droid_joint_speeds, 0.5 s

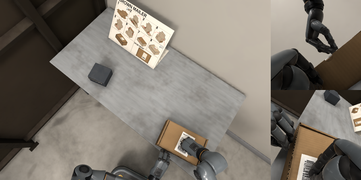R joints 38 50 -38 110 71 -75 -12, 554 -128 894, -6 -13 -99, 44 89 -14, 0, tips 15 39 123, 24 49 124, 6 50 124, -13 51 121. L joints 24 24 -79 101 -58 -80 97, 482 -52 850, 74 -1 -68, -68 2 -74, 0, tips 16 -41 123, 24 -52 125, 6 -51 124, -13 -52 121. Torso joints 628. Base. Camera 461 142 1827, 29 12 -95, 43 -90 1

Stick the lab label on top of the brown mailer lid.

[-0.05, 0.04, 0.02, 0.10, -0.01, 0.00, 0.05, 1.00, 0.000, 0.000, 0.000, 0.000, 0.002, -0.001, 0.000, 0.000, 0.000, 0.000, 0.000, 0.000, 0.00, 0.00, 0.00, 0.00, 0.00, 0.00, 0.00, 1.00, 0.000, 0.000, 0.000, 0.000, 0.000, 0.000, 0.000, 0.000, 0.000, 0.000, 0.000, 0.000, 0.000, 0.000, 0.000, 0.000]
